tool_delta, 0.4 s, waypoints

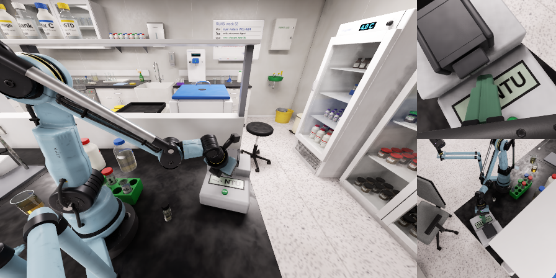R 72 388 392, 32 85 42, 80 0 -60, 0. Camera 489, 0 52 85, 100 0 0

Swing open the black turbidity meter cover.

R519494492
